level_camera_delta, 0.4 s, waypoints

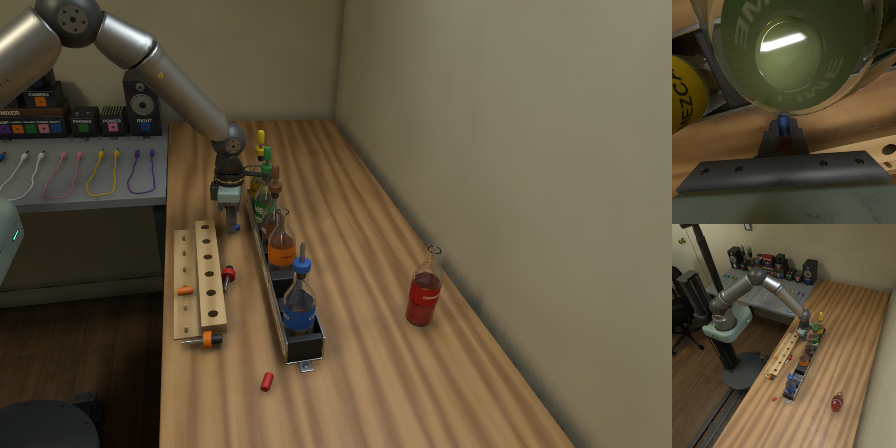R -201 638 972, 0 100 0, 10 0 -100, 15. Base. Camera 655, 5 53 85, 100 -9 0

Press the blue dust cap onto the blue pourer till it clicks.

R509454481501498489485 B500500500
